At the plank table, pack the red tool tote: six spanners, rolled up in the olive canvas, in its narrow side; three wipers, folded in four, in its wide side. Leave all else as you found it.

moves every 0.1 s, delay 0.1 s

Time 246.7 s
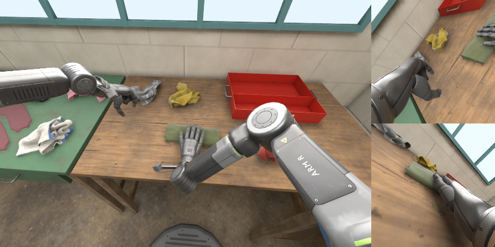C549 R504652345510585551517448584031t555604574i527645595m504654602r482646596l460623585e553571307 L442611367500600500448500415031t515485624i515421625m506457575r490460566l478461560e382539288 E504546

R498501483r500498503
R498502483i500497503
R498501484i500497503m500498503
R498500487i500500501m500497504r500500499
R499500490i500501499m500496505r500500499
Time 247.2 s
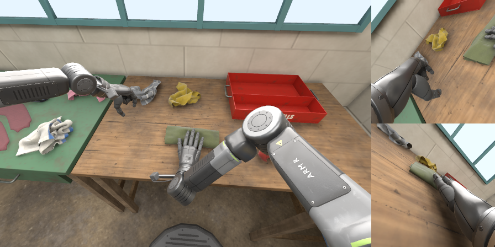C549 R503652337510585551517448584030t555604574i526642598m504656599r482644598l460623585e551573307 L442611367500600500448500415031t515485624i515421625m506457575r490460566l478461560e382539288 E504546

R500500494r500501499
hold
Rm500500499
Rm500501499
hold
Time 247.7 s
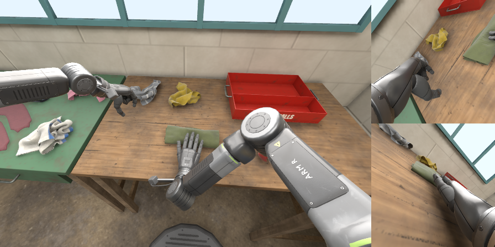C549 R502653334510586551517448584029t555604574i526643597m504652603r482645597l460623585e550574307 L442611367500600500448500415031t515485624i515421625m506457575r490460566l478461560e382539288 E504546

hold
R500499498
R500500496
R499501492
R499501490m500500499
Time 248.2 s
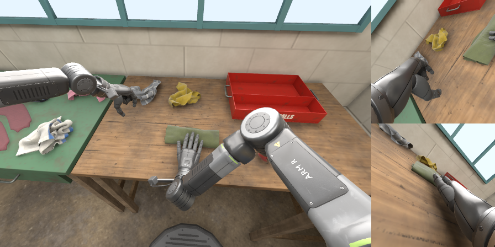C549 R502653334510586551517448584029t555604574i526643597m504653602r482645597l460623585e550574307 L442611367500600500448500415031t515485624i515421625m506457575r490460566l478461560e382539288 E504546

R498500488
R498500486
R498500485
R498500485
R498499484
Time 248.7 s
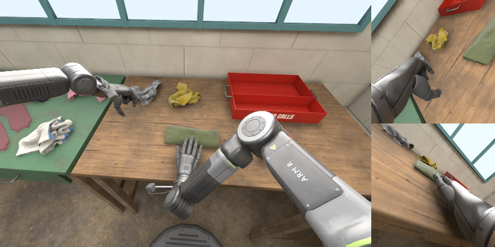C549 R501654328510586551517448584029t555604574i526643597m504653601r482645597l460623585e548577306 L442611367500600500448500415031t515485624i515421625m506457575r490460566l478461560e382539288 E504546

R498499484m500500501
R498500485
R498500486
R499499489
R500499492
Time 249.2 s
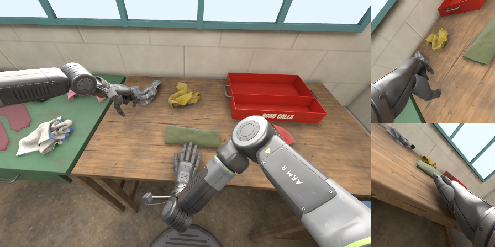C549 R499654320510586551517448584030t555604574i526643597m504654602r482645597l460623585e545579305 L442611367500600500448500415031t515485624i515421625m506457575r490460566l478461560e382539288 E504546

Rm500500499
hold
Rm500500499
hold
hold
